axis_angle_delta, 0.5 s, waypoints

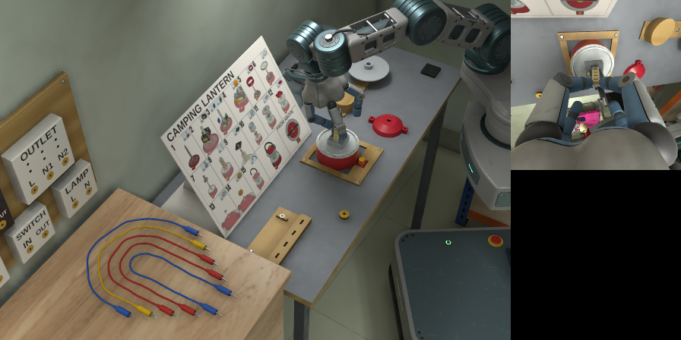R 487 -38 134, -30 -5 -95, -93 -20 30, 52, tips 0 -20 158, 20 0 158, 0 51 158, -51 0 157. Base. Camera 673 1286 1370, 1 -68 -73, -100 2 -3

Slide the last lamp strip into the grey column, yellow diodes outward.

position: 0.2 0.0 -0.2; rotation: 0.21 0.95 -0.22 2.1; gripper: 3.7; thumb: 0.0 0.5 -0.2; index: -0.7 0.0 -0.3; middle: 0.0 0.0 0.0; ring: 0.0 0.0 0.0
base: 0.0 0.0 0.0
